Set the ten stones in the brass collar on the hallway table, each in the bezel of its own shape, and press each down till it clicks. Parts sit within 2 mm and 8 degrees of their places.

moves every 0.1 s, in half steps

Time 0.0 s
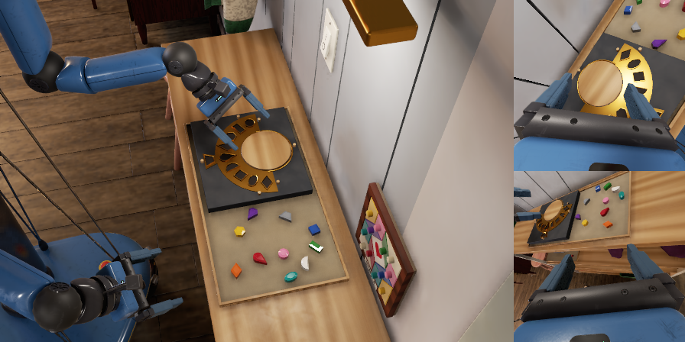C553 R454754375563558552544528415094e348728385 L494755468566569472430543443094e376728490

hold
B503497500
B511490500
B519483500
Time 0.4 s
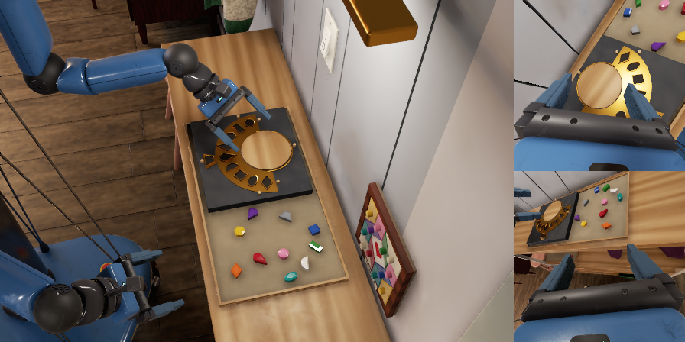C553 R455753373564558551544527415094e350728383 L495754466566569471430543442094e377728488

B523479500
B521481500
B513488500
hold
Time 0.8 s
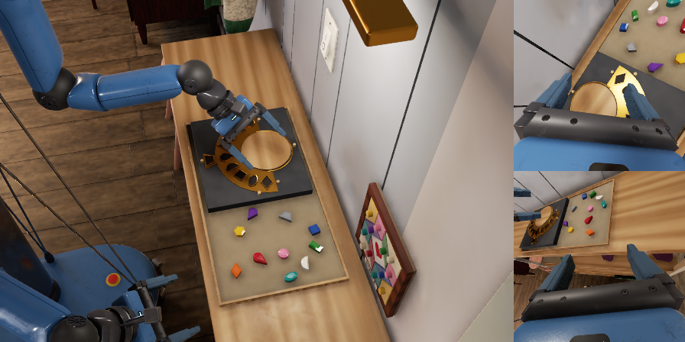C553 R463755361563558552544529415094e356728374 L503755455566570472430543443094e384728478

hold
hold
hold
hold
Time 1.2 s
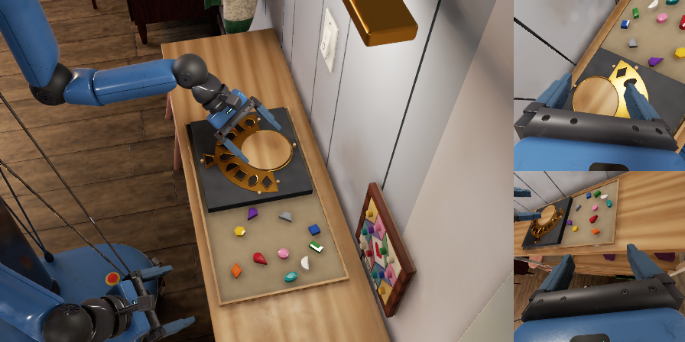C553 R460753365564558551544527415094e356728374 L500754459566569471431543442094e383728479

hold
hold
hold
hold
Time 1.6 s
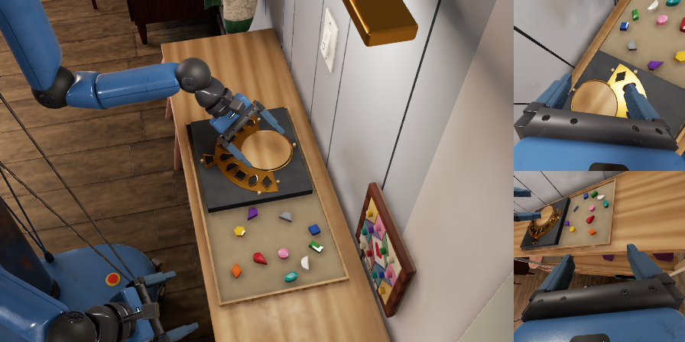C553 R462754363563558552544528415094e356728374 L501755456566570472430543443094e384728479

hold
L501500497502506504460
L507502486506512510460
L512502476514524518460
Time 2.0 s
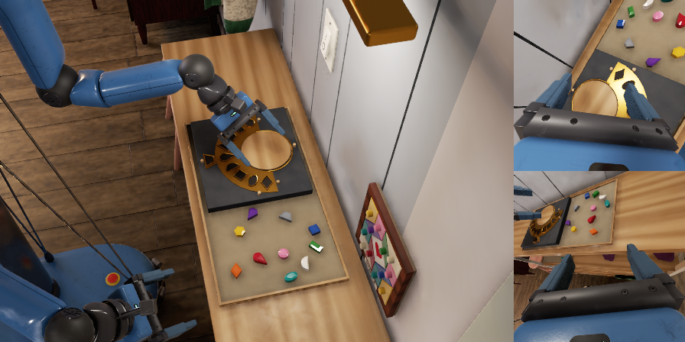C553 R461754364563558552544528415094e356728374 L502755456561574470425541449088e386728479

L515504468522536526500
L516504465529544529460
L516504461535548527469
L517506458539550525500
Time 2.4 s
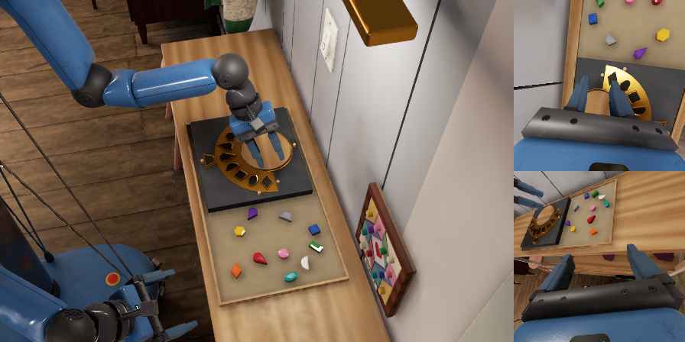C553 R462754364563558552544528415094e356728374 L506756447534590473406531487036e406724475

L519506457542550522500
L519506457544550516500
L517508458545550509500
L517506458545550505500
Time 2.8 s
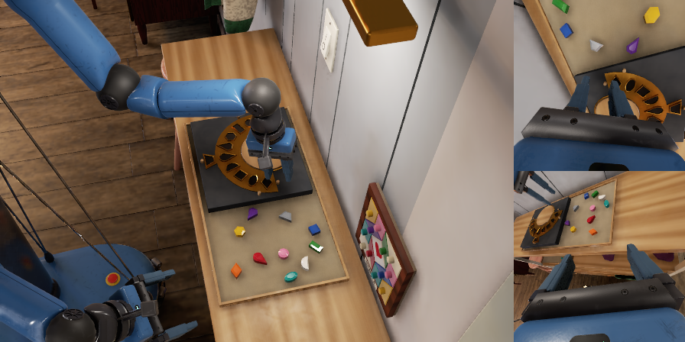C553 R462754364563558552544528415094e356728374 L509758439518598493406519527036e424716466

L518504460546550500500
L520506459545550494500
L517514458543548489500
L515530463537542485500
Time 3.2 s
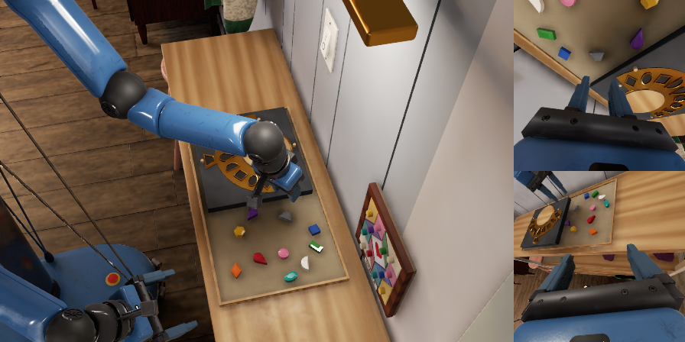C553 R461754364563558552544528415094e356728374 L514761429525594522426504567036e429711455

L512544471529534486500
L508542484516520491500
L504532494
L500518500
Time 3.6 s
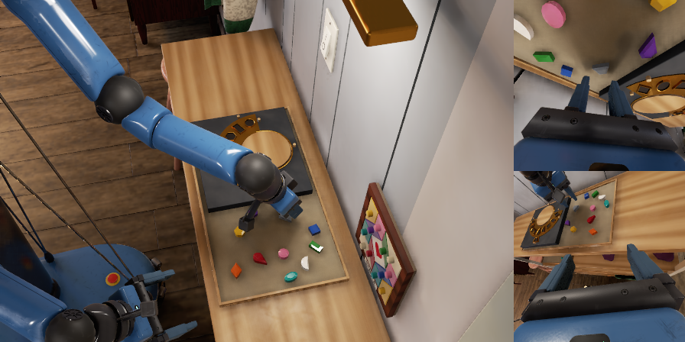C553 R461754364563558552544528415094e356728374 L515769426533590528435500576036e428710451

L498506501500500500500
hold
hold
hold
hold
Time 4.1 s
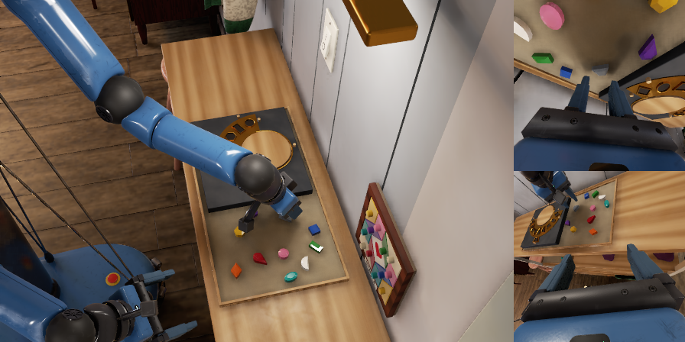C553 R461754364563558552544528415094e356728374 L515769426533590528435500576036e428710451

L502506499
L505512496
L502514495
L501514497
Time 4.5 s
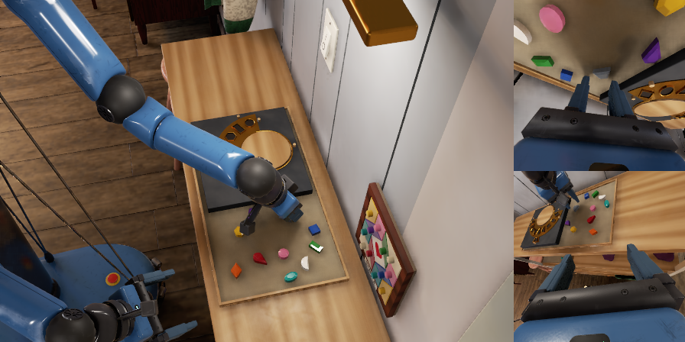C553 R461754364563558552544528415094e356728374 L516771425533590528435500576036e428709450

L500514500
L500512500
L500508500
hold
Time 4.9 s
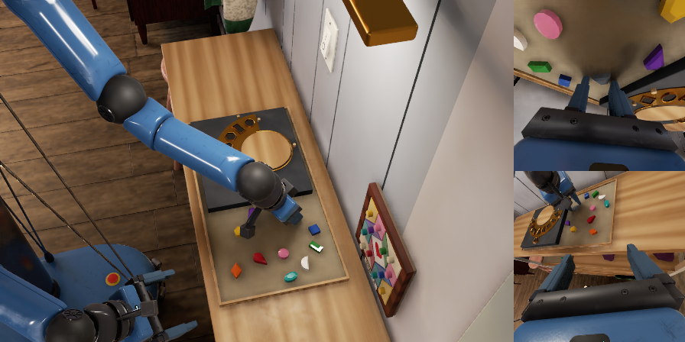C553 R461754364563558552544528415094e356728374 L516774425533590528435500576036e429709450

hold
L500498500500500500464
hold
hold
hold
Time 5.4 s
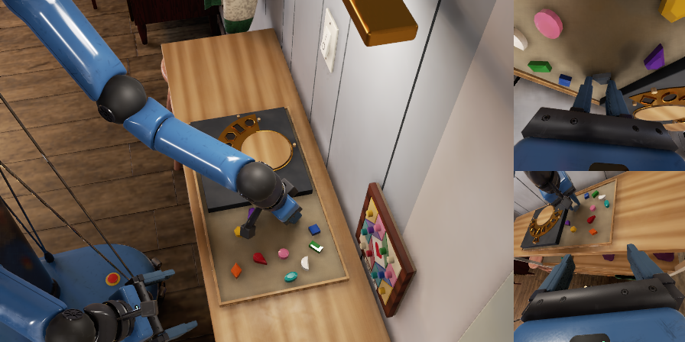C553 R461754364563558552544528415094e356728374 L516774425533590528435500576026e429709450

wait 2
L498498501
L498488501
L496474502500502500500
L485456511499510498500
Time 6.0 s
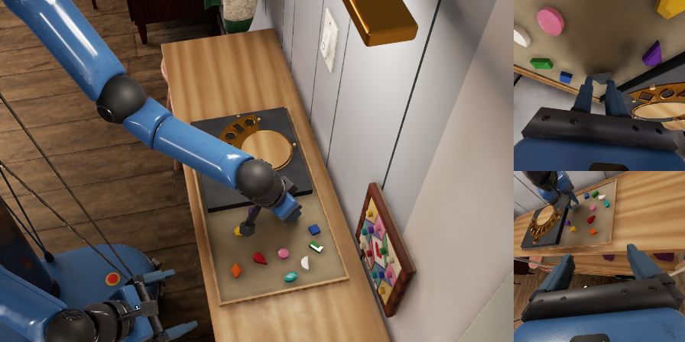C553 R462754364563558552544528415094e356728374 L516771425534590528436500577025e428709450

L469444524500518500500
L452454540500526500500
L440472549500532500500
L435486551502536499500
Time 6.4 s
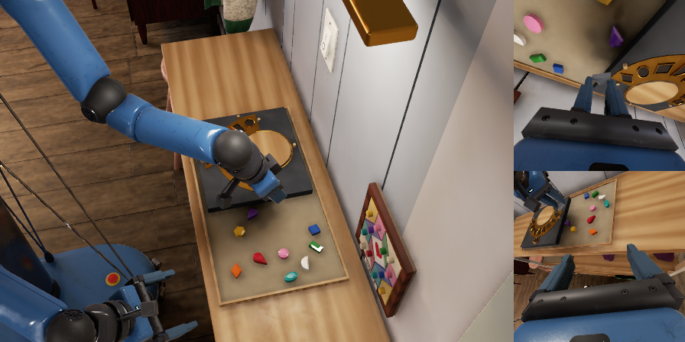C553 R462754363563558552544528415094e356728374 L508762431538590522448501586025e415719460

L436492550502538499500
L436496550500538500500
L436500550501538502500
L436500550503536501500
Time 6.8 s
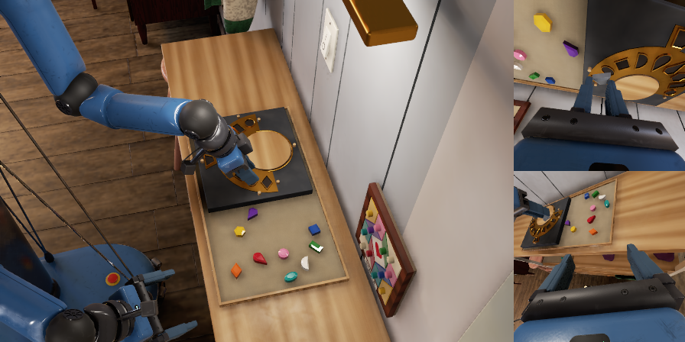C553 R461754364563558552544528415094e356728374 L494761442543590510475501597025e396726472

L436502550500536500500
L436504550500536500500
L436506548500536500500
L440512544500534500500
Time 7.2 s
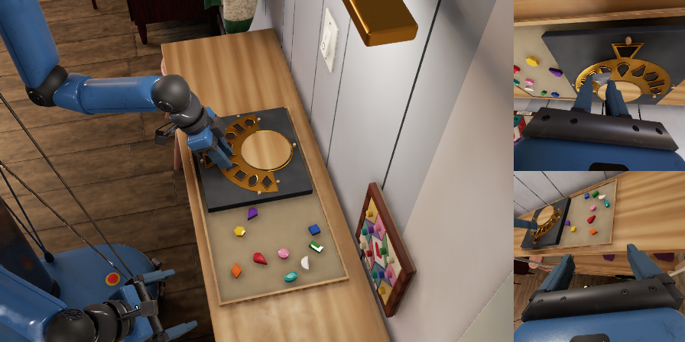C553 R461754364563558552544528415094e356728374 L478761454544590496506501600025e378728480

L451518538500530500500
L469524524502518499500
L487524510502508499500
L497516503
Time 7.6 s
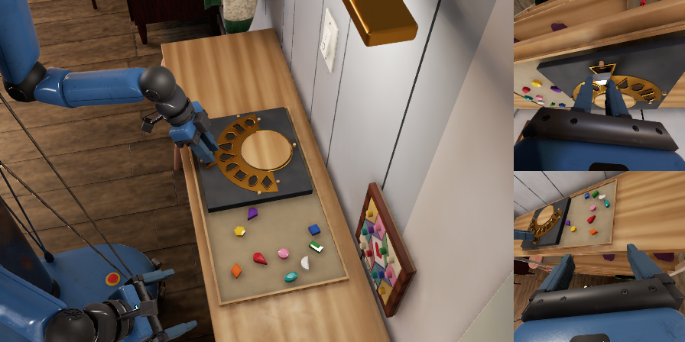C553 R461754364563558552544528415094e356728374 L470766460543590490521500598025e368727482

L500506500
hold
hold
hold
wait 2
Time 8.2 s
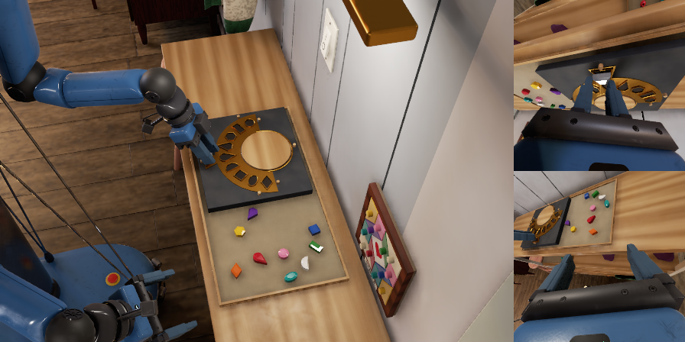C553 R461754364563558552544528415094e356728374 L470767460543590490521500598025e368727482

L502498499
hold
hold
hold
L500504500
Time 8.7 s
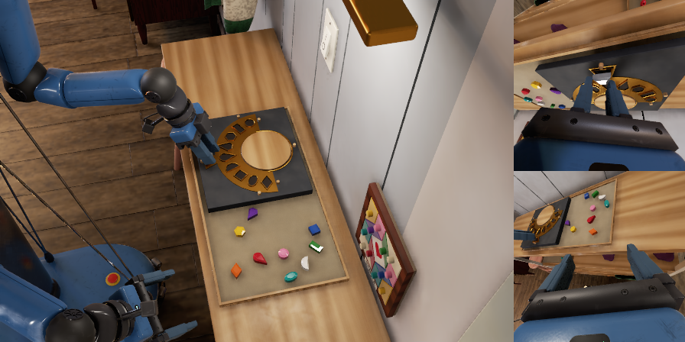C553 R461754364563558552544528415094e356728374 L471767460543590490521500598026e368727482

L500510500501500502500
L501512502
L501510502
L500514500
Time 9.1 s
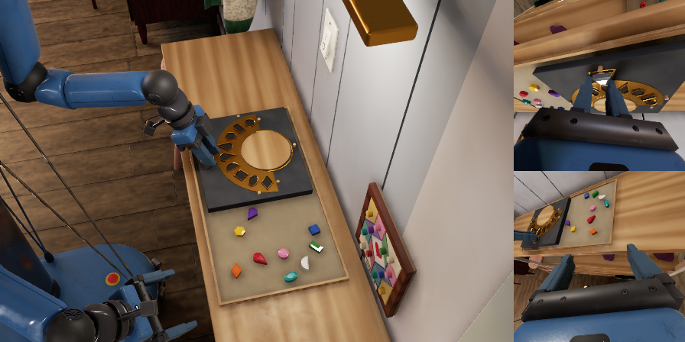C553 R461754364563558552544528415094e356728374 L471769460542590491521500598026e368727482

L498522501
L500526500
hold
L500516500
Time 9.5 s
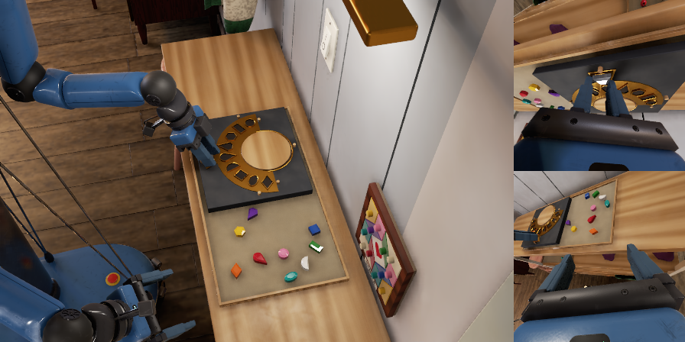C553 R461753364564557552544528415094e356728374 L471769460544589491521500598026e368727482

L498506501
L498504501
hold
hold
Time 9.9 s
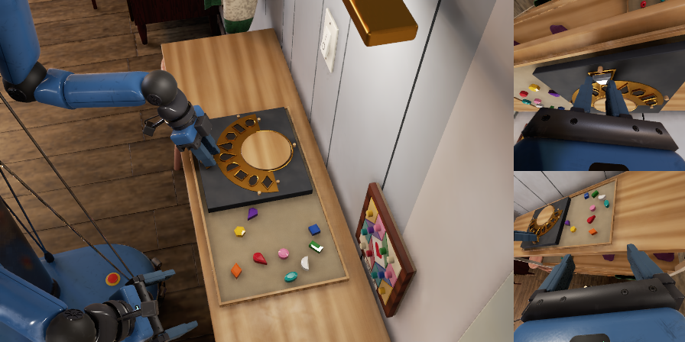C553 R462754364563558552544528415094e356728374 L471769460543590491521500598026e368727482

hold
L500504500501500502510
L500504500501500502508
hold
hold
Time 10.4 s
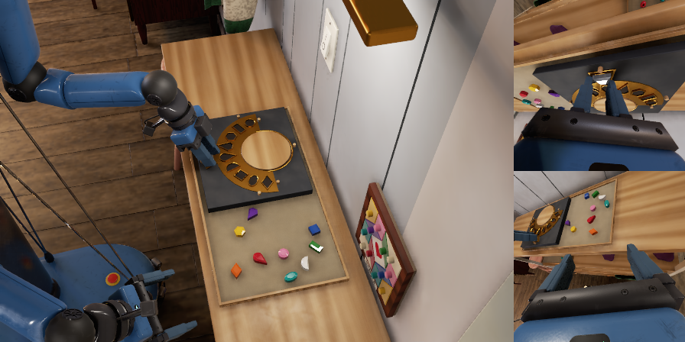C553 R461754364563558552544528415094e356728374 L471769460543590491521500598026e368727482

hold
hold
L500498500
L499488498
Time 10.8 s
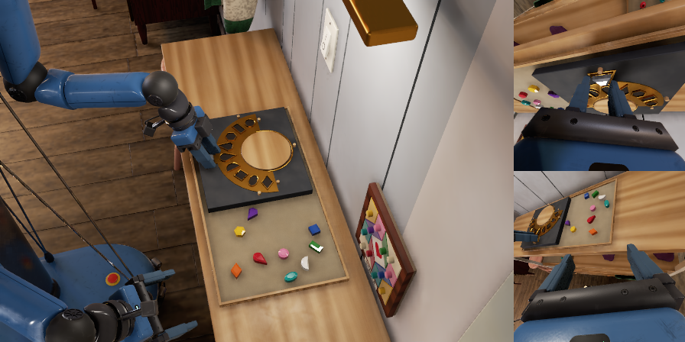C553 R461754364563558552544528415094e356728374 L471769460542590491521500598034e368727482

L504478494
L519472473
L537472448499502498500
L551478429
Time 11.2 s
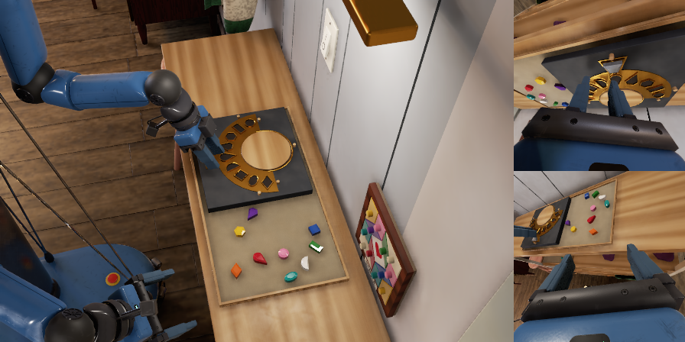C553 R461754364563558552544528415094e356728374 L475764454543590490522500598034e374727481

L557488420
L560492414499502498500
L561494414
L560496414499502498500
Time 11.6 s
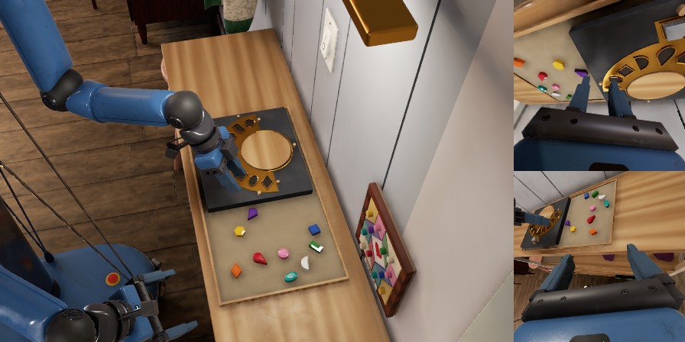C553 R462754364563558552544528415094e356728374 L488762436544589490523500597034e391727474

L560498414
L560500414497502499500
L560502414497502499500
L560506414499502498500
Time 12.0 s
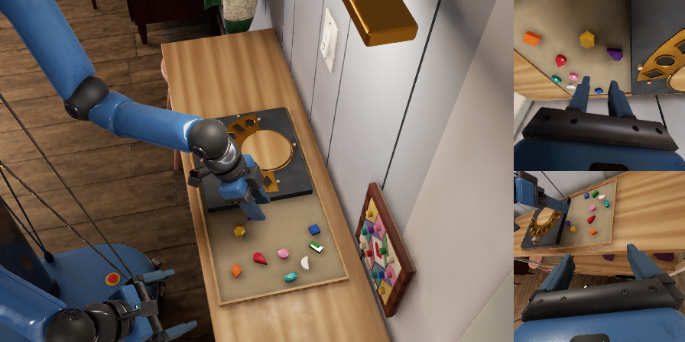C553 R461754364563558552544528415094e356728374 L501762417544589489524500597034e408722463

L557510418499502498500
L548520428498502496500
L539528443
L524530468
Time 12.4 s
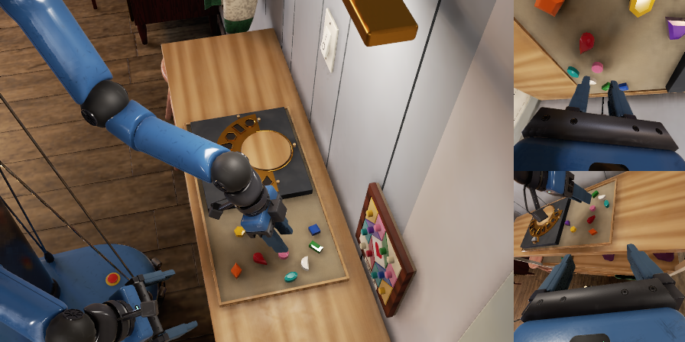C553 R462754363563558552544528415094e356728374 L513766401545588488525500597034e420715453

L509526490
L499516503
L499504503
hold
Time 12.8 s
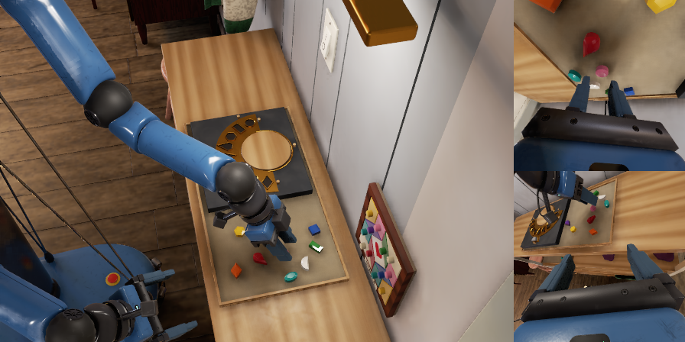C553 R461754364563558552544528415094e356728374 L514770399546588488525500597034e421714452

hold
L501508502500502500500
L501516502
L501518502
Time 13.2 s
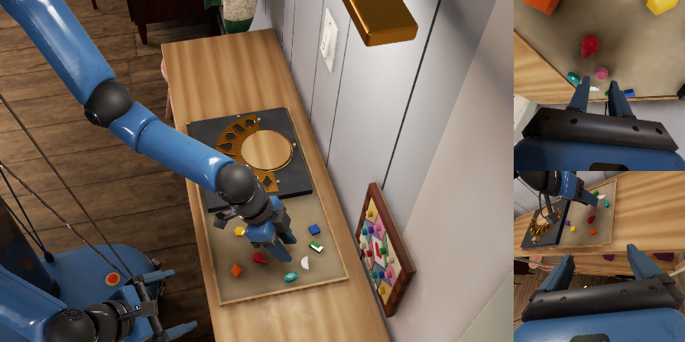C553 R461754364563558552544528415094e356728374 L514772399545588487526500597034e421714452

L500514500501500502500
L500508500
hold
hold
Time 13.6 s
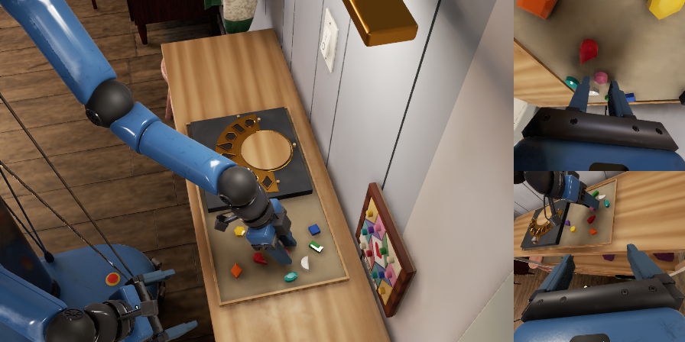C553 R461754364563558552544528415094e356728374 L514774399545589488526500597034e422713451

hold
L498498501500500500466
hold
L500500500
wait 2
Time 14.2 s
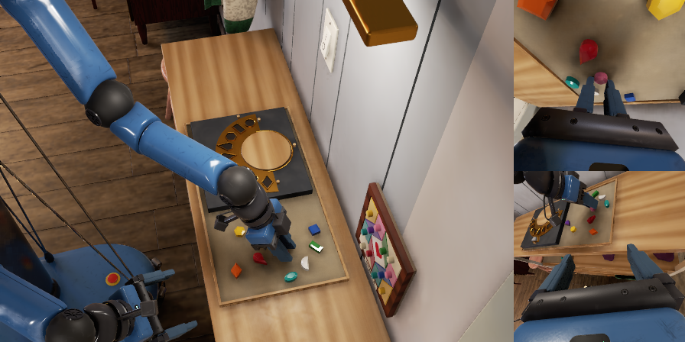C553 R461754364563558552544528415094e356728374 L514774400545589488526500597021e422714451

hold
L500494500
L500482500
L496468512
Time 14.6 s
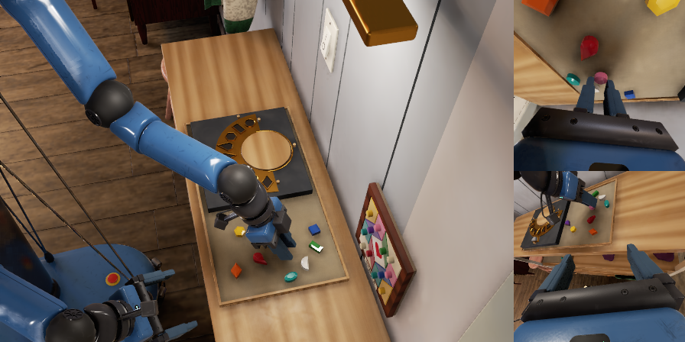C553 R462754364563558552544528415094e356728374 L514771400545589488526500597020e422714451

L493452529500498500500
L490452554500496500500
L483464579500494500500
L479478595500492500500
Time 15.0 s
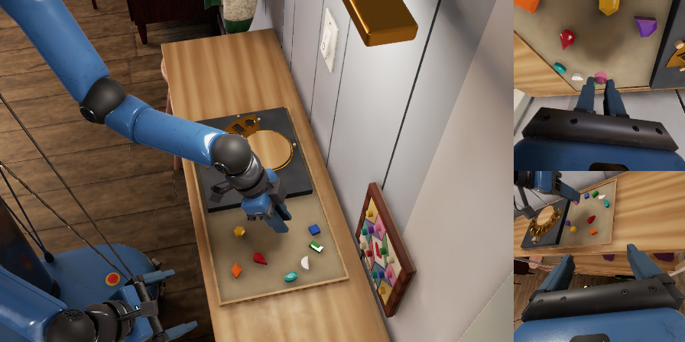C553 R461754364563558552544528415094e356728374 L511762413545589489523501597020e416718458

L480488602500492500500
L481494601500492500500
L481496601500492500500
L480496602502492499500
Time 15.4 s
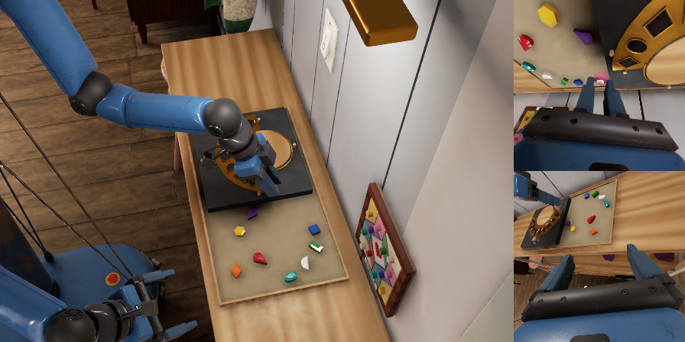C553 R461754364563558552544528415094e356728374 L506761436546588491517501599020e407723468

L480498602502492499500
L480500602501492502500
L480500602501492502500
L481500599500492500500
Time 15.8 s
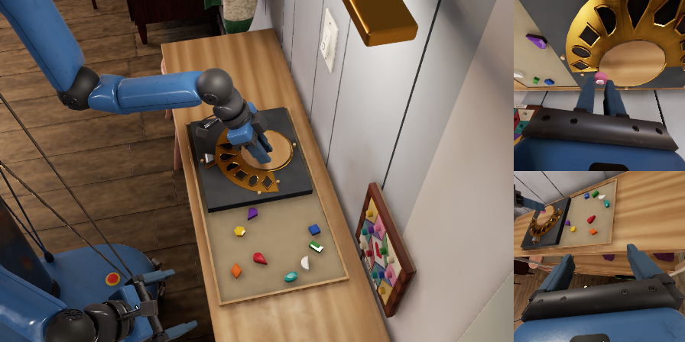C553 R461754364563558552544528415094e356728374 L502761458546589494511501599020e399726475

L481502601500492500500
L480504602502492499500
L479506600502492499500
L481510595500492500500
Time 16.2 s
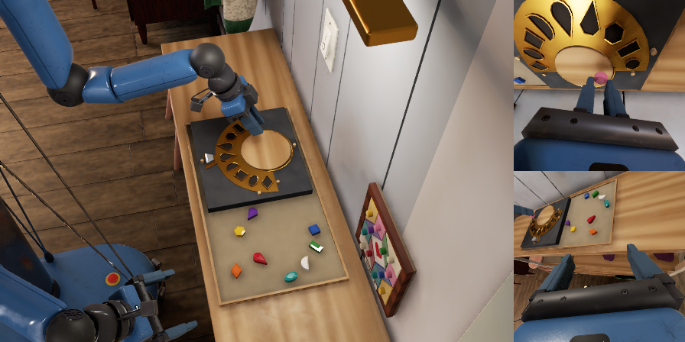C553 R461754364563558552544528415094e356728374 L497762480547588497506501600020e392727479

L485514582500492500500
L488520559
L493524531
L498518510
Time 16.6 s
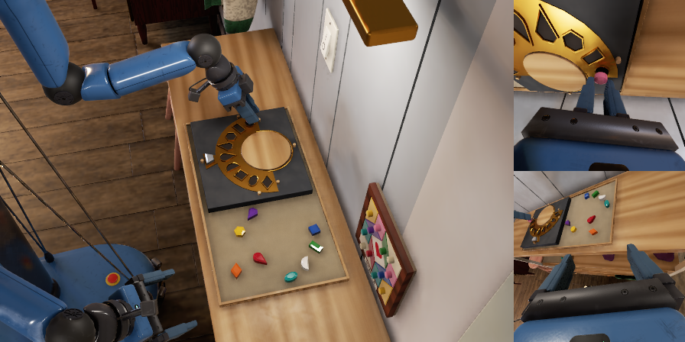C553 R461754364563558552544528415094e356728374 L495766491547588498503501600020e390727480

L501508502500498500500
hold
hold
hold
L498502501503500501500
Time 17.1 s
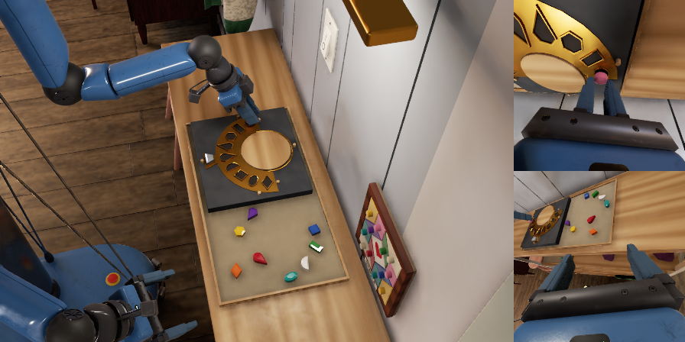C553 R461754364563558552544528415094e356728374 L495767491547588498502501600020e389727480

L498506501
L499510498
L499510498
L500516500
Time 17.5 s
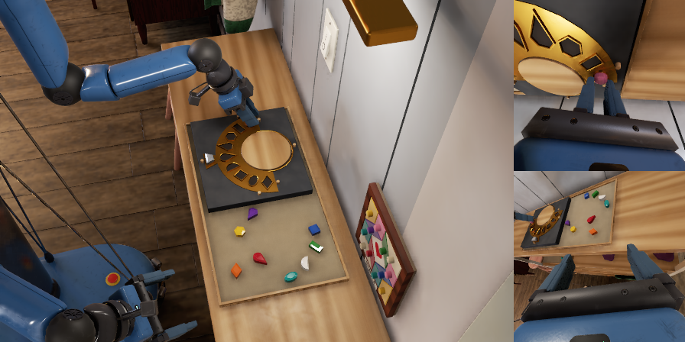C553 R461754364563558552544528415094e356728374 L495769491546589499502500600020e389727480

L500522500
L500524500
L500526500
L500516500
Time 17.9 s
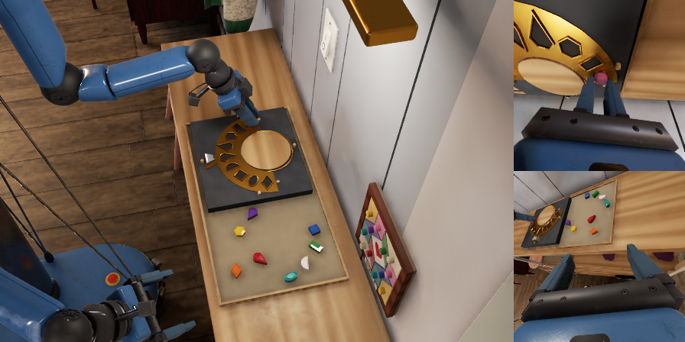C553 R461754363564557552544528415094e356728374 L495769491547588499502500600020e389727480

L500506500
L500504500
hold
hold
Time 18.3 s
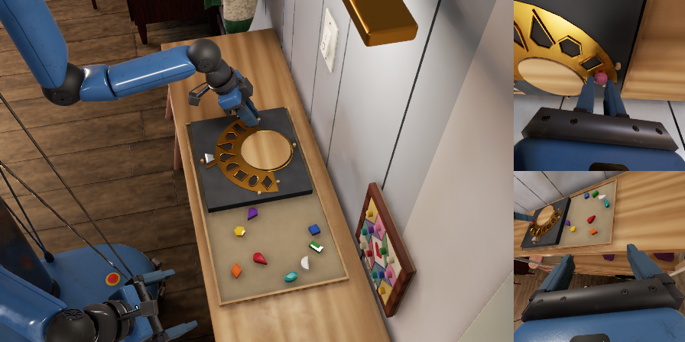C553 R461754364563558552544528415094e356728374 L495769491547588499502500600020e389727480

hold
L500504500501500502510
L500504500501500502507
hold
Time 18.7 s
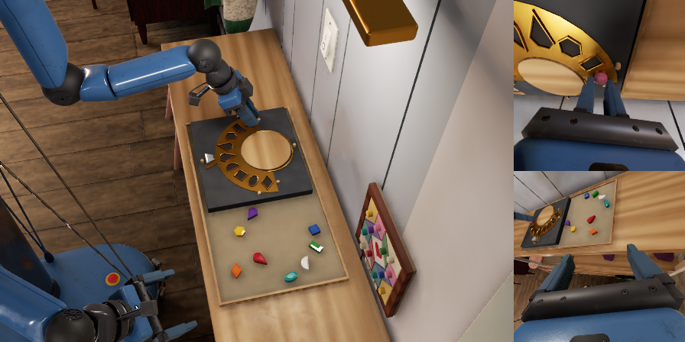C553 R461754364563558552544528415094e356728374 L495769491546589499502500600028e389727480

hold
L502498499
L501488497
L503478492
